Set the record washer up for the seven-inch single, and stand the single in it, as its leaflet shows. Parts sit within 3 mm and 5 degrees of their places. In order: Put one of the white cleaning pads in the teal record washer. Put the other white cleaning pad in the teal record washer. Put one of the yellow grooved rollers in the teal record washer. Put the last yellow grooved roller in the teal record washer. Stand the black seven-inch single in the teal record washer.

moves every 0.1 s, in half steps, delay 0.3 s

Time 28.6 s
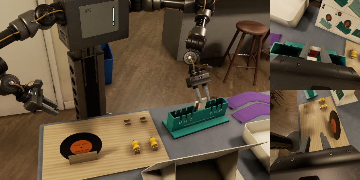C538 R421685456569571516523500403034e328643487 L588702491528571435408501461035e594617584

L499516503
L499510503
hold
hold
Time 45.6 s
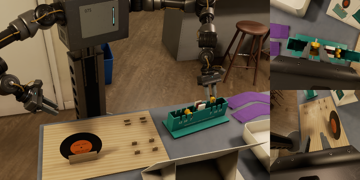C538 R421685456569571516523500403034e328643487 L600705501519586453407500462029e595617589

L500530500
L498528501e498508489
L500526500e497510492
L501526502
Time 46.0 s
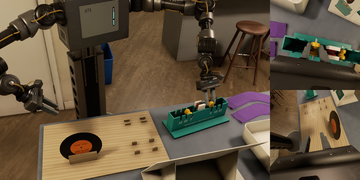C538 R421685456569571516523500403034e328643487 L600713501519586453407500462029e595622587

L501522502
L500514500
L500508500
hold
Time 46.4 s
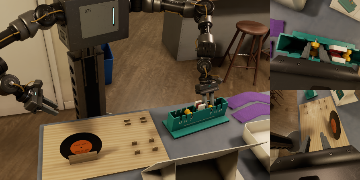C538 R421685456569571516523500403034e328643487 L600719501519586453407500462029e594625586

hold
L500500500502500499514
hold
hold
hold
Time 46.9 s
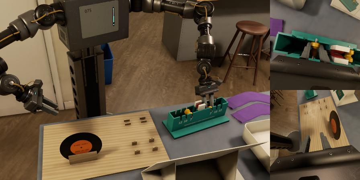C538 R421684456569571516523500403034e328643487 L600721501519586453407500462029e594626586

R501502497 L498496501
R505506478e515500486 L495480510
R507514452e528498473 L492460522
R510520431e542500461 L492442532
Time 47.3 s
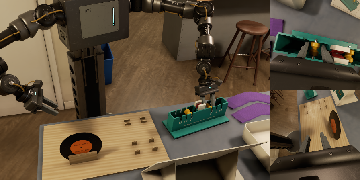C538 R421685456569571516523500403034e328643487 L600721501519587454407501462043e594626585

R511524421499500503500e553500454 L494436539498502501500
R514524419e558494453 L512434545494508499500
R516526425e557490456 L536438548492512498500
R517528441e548490464 L562444552486518497500
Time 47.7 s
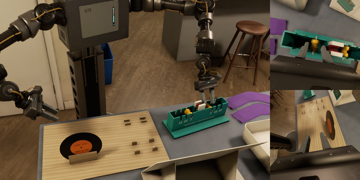C538 R422687448569571517523500403034e334643482 L599714505520586454407501462043e596621590

R516528459e538494473 L580446558482522498500
R512524478498502501500e520498487 L583450558482522498500
R507518493e507500496 L577452553483520496500
L558464539488516496500
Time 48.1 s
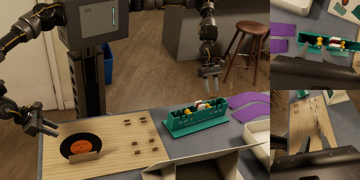C538 R425693432568571517524501403034e346641473 L605700515517583447405500470043e600615608

R500504500 L540476524491510497500
L518488510494506499500
L508496505
R502500499 L501500502
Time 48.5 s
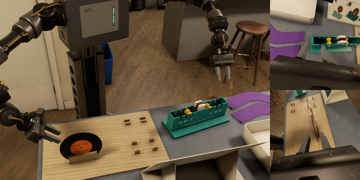C538 R427697430568571516523500403034e348641472 L621691526510576436401500484043e600616628

L499500503500498500500
hold
R498500501 L499500498
R505506504
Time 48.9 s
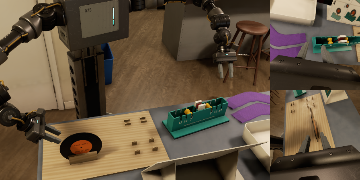C538 R427697430568572516523500403034e348641472 L623689527509574433401500487043e600616630

R516516506
R526526507
R529530508
R526528507
